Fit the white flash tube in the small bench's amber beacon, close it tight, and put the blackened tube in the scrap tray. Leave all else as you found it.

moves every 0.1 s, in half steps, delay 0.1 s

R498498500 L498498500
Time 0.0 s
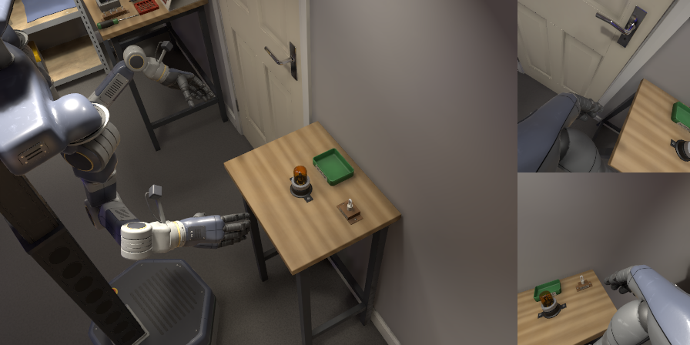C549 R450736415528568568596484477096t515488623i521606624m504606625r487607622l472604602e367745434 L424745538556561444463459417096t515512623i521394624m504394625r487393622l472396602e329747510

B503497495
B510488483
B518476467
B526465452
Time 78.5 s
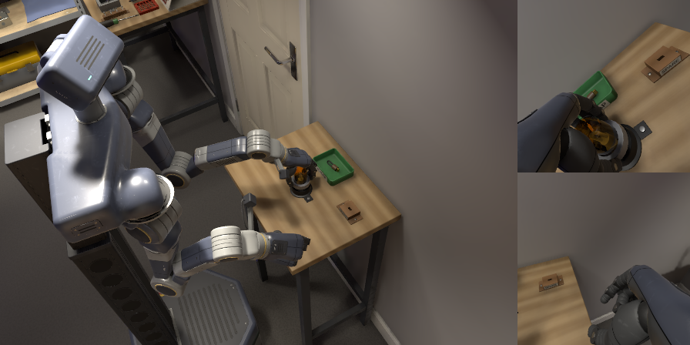C549 R492756408514582556597500476020t515523624i515572625m507543574r490540566l478539559e410773397 L500786481500600501405500470050t516485624i522419625m503420625r487427622l473424610e406769485

L500500502498612500500t501472493
L500500502498612500500m500510498
L498500502500612500500
L498498502500612500500t501470493i499519497
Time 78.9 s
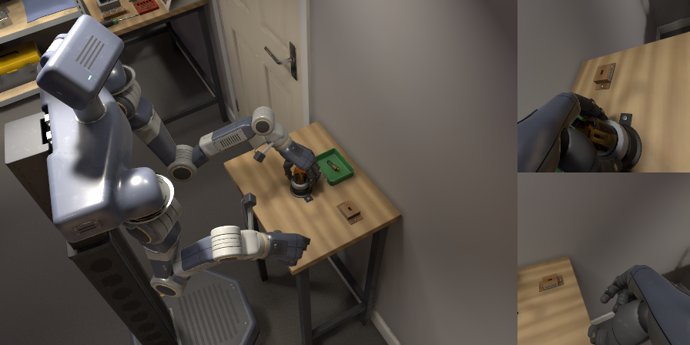C549 R492756409514582556597500476020t515523624i515572625m507543574r490540566l478539559e410773397 L500786481500600501419500559050t516485624i522420625m503420625r487427622l473424610e412767493

L500498502498612500500t501468492i499520497m501511498
L498498500498610502500
L498498500500610500500
L498498500500612500500
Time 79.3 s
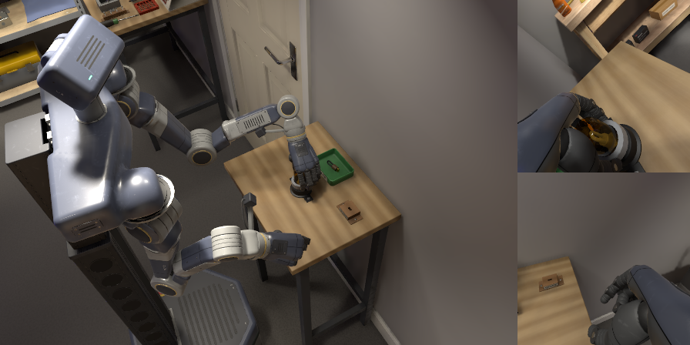C549 R492756409514582556597500476020t515523624i515572625m507543574r490540566l478539559e410773397 L500786482501600500490500599050t516485624i521420625m504420625r487427622l473424610e428756500

L498498500500612502500
L498498500500602500500
L496498501500562500500
L496498501500522500500
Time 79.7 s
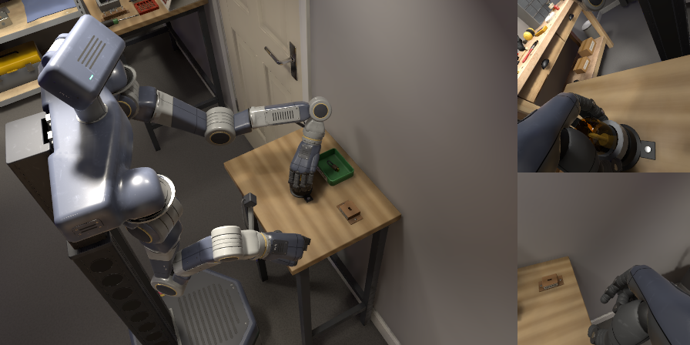C549 R492756409514582556597500476020t515523624i515572625m507543574r490540566l478539559e410773397 L500786482500600500553500585050t516485624i522419625m504420625r487427622l473424610e441742502

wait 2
Lt501476495i499515498m501509498
Lt500492499i500505499m500503499
L496498499t500501500i500499500m500499500r500499500l500499500
L496498499500492500500t500502500i500498500m500498500r500497500l500497500
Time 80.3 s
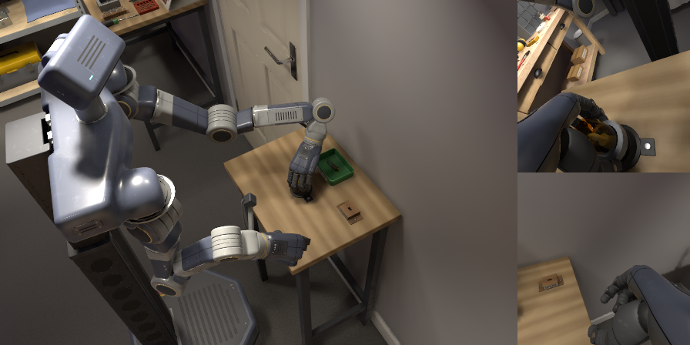C549 R492756409514582556597500476020t515523624i515572625m507543574r490540566l478539559e410773397 L500786482500600500556500583051t515485624i521419625m504420625r487427622l473424610e443739501

L498498500500454498500t501502500i500497500m500497500r500496500l500496500
L498500500500412498500t501503500i500496500m500496500r500495500l500495500e440578497
L496500501500394500500t501509500i500493500m500493500r500487500l500490500
L496498501500390500500t500508500i500496500m500496500r500489500
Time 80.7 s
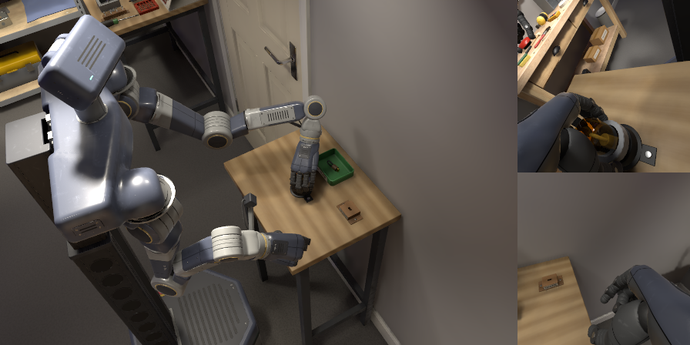C549 R492756409514582556597500476020t515523624i515572625m507543574r490540566l478539559e410773397 L500786481501600500526500597058t515489624i522416625m504417625r487423622l473420610e436748501

L498498500500390500500t500503500i500499500l500495499
L498498500500390500500
L500498500500390500500t500498500l500498499
L498498500500390500500
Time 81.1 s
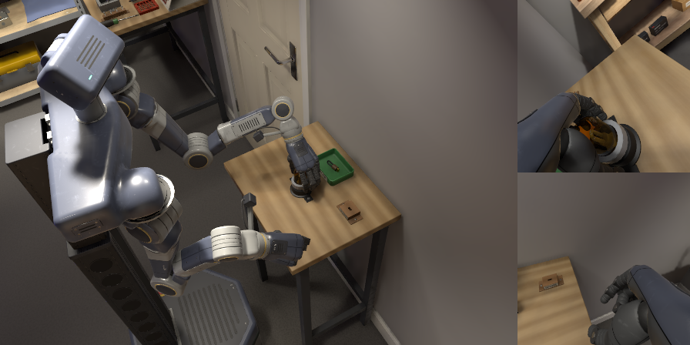C549 R492756409514582556597500476020t515523624i515572625m507543574r490540566l478539559e410773397 L500786482500600500446500584068t515495624i522412625m504412625r487412622l473414610e419763496

L498498500500390498500
L498498500500390498500
L498498498500390500500
L500498498500390500500
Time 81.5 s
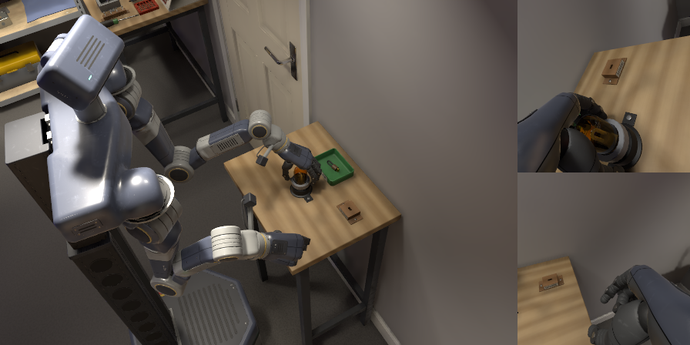C549 R492756409514582556597500476020t515523624i515572625m507543574r490540566l478539559e410773397 L499786482500600500400500506067t515494624i522412625m504412625r487412622l473414610e404770489

L500498498500388500500
L500498498500388500500
L498498498502390500500e557468446
L498498498502390500500
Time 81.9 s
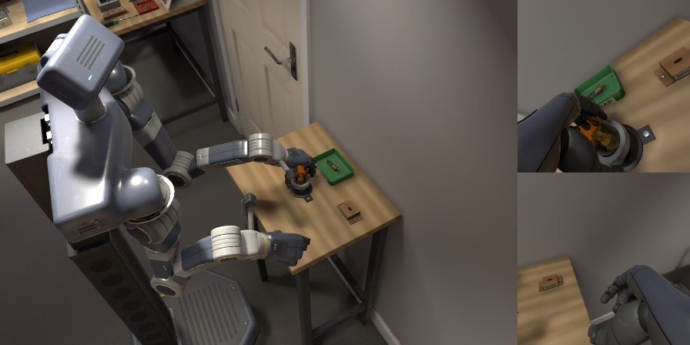C549 R492756409514582556597500476020t515523624i515572625m507543574r490540566l478539559e410773397 L500786482501600499429500430067t515494624i522412625m504412625r487412622l473414610e412766480

L498498498500388502500
L498498500500390502500
L496498497500404502500
L496498499500422500500
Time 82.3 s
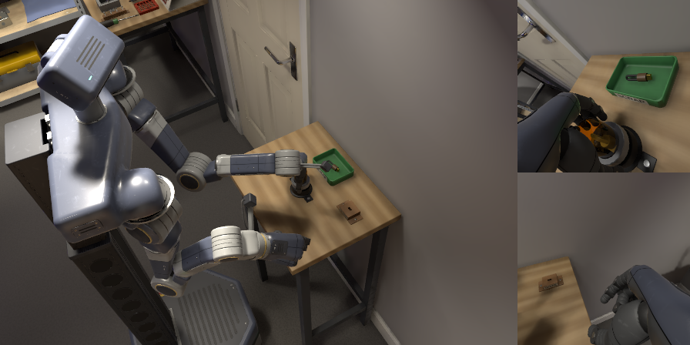C549 R492756408514582556597500476020t515523624i515572625m507543574r490540566l478539559e410773397 L500786482500600500503500400067t515494624i522412625m504412625r487412622l473414610e427753470

L498496502500444500500
L498496502500462500500
L498498502500480500500
hold
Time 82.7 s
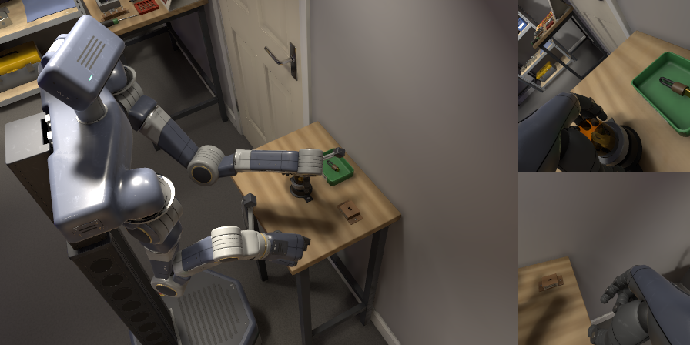C549 R492756408514582556597500476020t515523624i515572625m507543574r490540566l478539559e410773397 L500786481500600500538500408067t515494624i522412625m504412625r487412622l473414610e434746468

hold
Lt500496500i499504500m500504500r500503499l499499499
Lt500488500i499512500m500512500r500511499l499507499
Lt500488500i500512500m500512500r500512500
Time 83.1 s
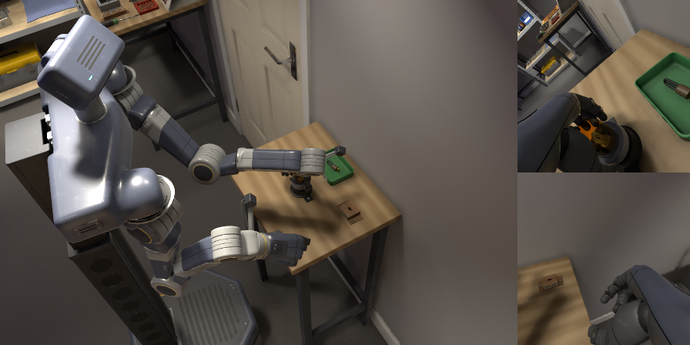C549 R492756408514582556597500476020t515523624i515572625m507543574r490540566l478539559e410773397 L500786482500600500541500409058t515490624i521417626m504417625r487416621l473416611e434745468

L498500502500508500500t500496500i500501500m500501500r500506500l499503498
L498500502500546500500t501481497i500507499m500501499
L498500502498588498500t502465492i499515498m501505498l500499500
L496500501500606500500t503459488i500520496m501509497
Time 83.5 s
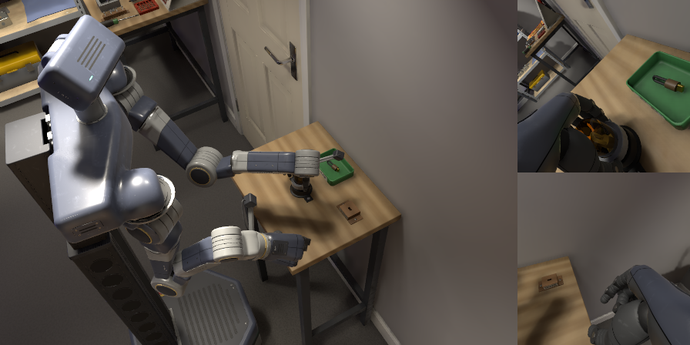C549 R492756408514582556597500476020t515523624i515572625m507543574r490540566l478539559e410773397 L500786481500600500518500402052t516486624i521420625m504420625r487422621l472420609e431749469

L495500503500610500500i500521496
L497500506500612500500t503458486i499526494m500514497r500504500l500505500
L497500506500612498500
L497500504500610498500t502459486
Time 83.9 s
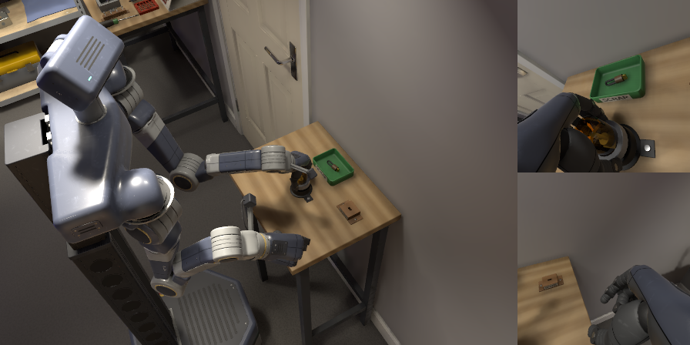C549 R492756408514582556597500476020t515523624i515572625m507543574r490540566l478539559e410773397 L500786481500600499440499420050t517485624i521419625m504420625r487424621l472423609e415764478

L499500504500610500500t501460487i500525495
L499500504500612500500t500463489i500524496m501512498
L499500504500612498500t500465490i500522496
L499500504498610498500t499468491i500521496m501511498
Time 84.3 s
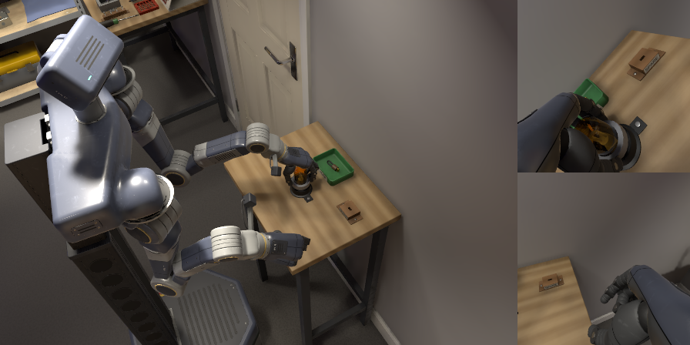C549 R492756409514582556597500476020t515523624i515572625m507543574r490540566l478539559e410773397 L500786481499600500400499491050t517485624i521419625m503420625r487426621l472425609e405769487

L499500504498610500500t499470493i500520497m501510498
L500500502500612500500t499472493i500519497
L500500502500612500500t499473494i499518497
L500500502498610500500e579456526
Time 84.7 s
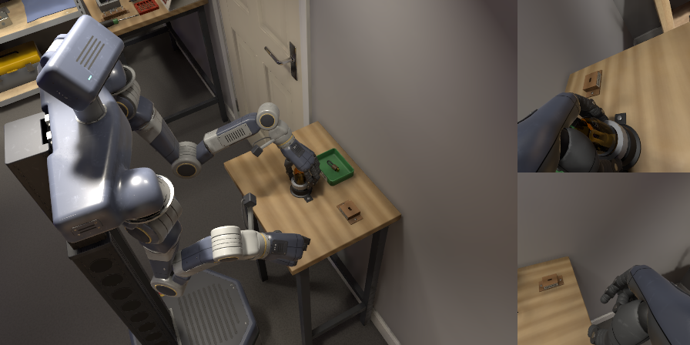C549 R492756409514582556597500476020t515523624i515572625m507543574r490540566l478539559e410773397 L500786481500600501426499567050t516485624i522419625m504420625r487426621l472425609e412767493

L500500502498610500500t500470493i499519497
L500500500498612500500t500468492i499520497m501511498
L500500500500612500500t500465490i499521496
L500498500500612500500t500464490i499522496m501512498
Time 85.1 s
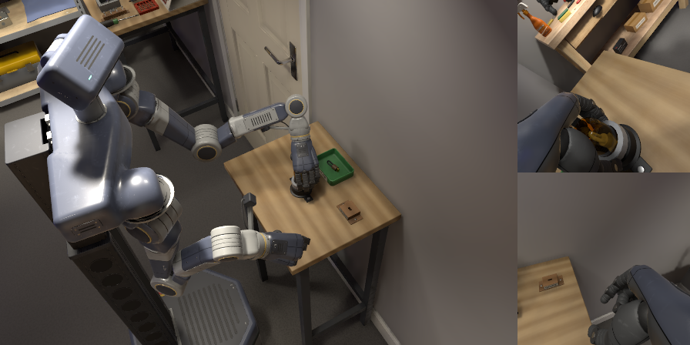C549 R492756409514582556597500476020t515523624i515572625m507543574r490540566l478539559e410773397 L500786482501600500511500599050t516485624i521420625m504420625r487426621l472425609e433752501

L498498500500604502500
L498498500500564502500m500512497
L498498500500522500500
hold
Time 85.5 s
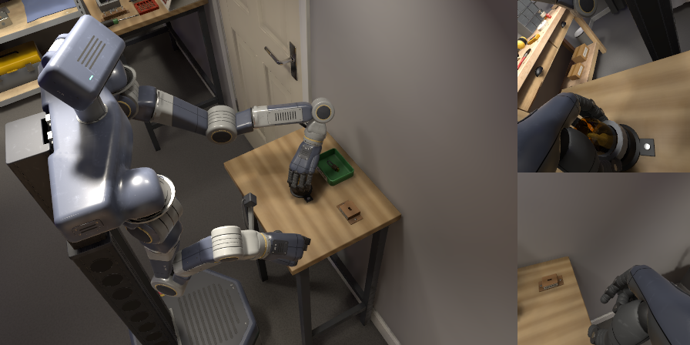C549 R492756409514582556597500476020t515523624i515572625m507543574r490540566l478539559e410773397 L500786482500600500556500583050t515485624i521420625m504420625r487426621l472425609e443739501

Lt501466490i500521496
Lt501474494i500516497m501509498
Lt500491499i500505500m500503500
L498498500500502500500t500501500i499499500m500499500r500499500l500499500
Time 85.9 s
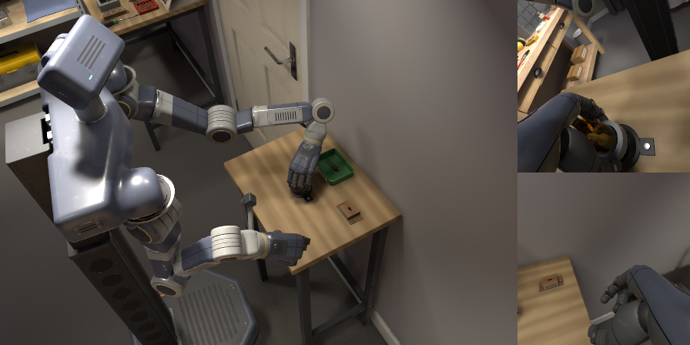C549 R492756409514582556597500476020t515523624i515572625m507543574r490540566l478539559e410773397 L500786482500600500556500583051t515485624i521419625m504420625r487426621l472425609e443739501

Lt500502500i499498500m500498500r500497500l500497500
L498498500500492500500t500503500i500497500m500497500r500496500l500496500
L498500500500454500500t500503500i500496500m500496500r500495500l500495500
L496500499500412500500t500509500i500493500m500493500r500489500l501491500
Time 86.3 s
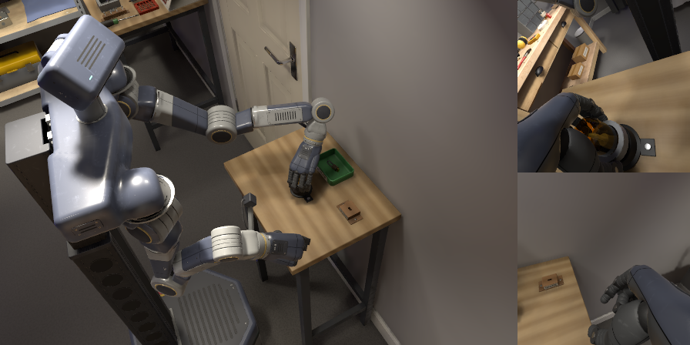C549 R492756408514582556597500476020t515523624i515572625m507543574r490540566l478539559e410773397 L500786481500600500551500586057t515489624i521416625m504417626r487423621l472421609e443740501

L496500501500392500500t500506500i500496500m500496500r500490500
L496498501500390500500t500503500i500499500l501496500
L498498502500390500500
L498498500500390500500i500501500
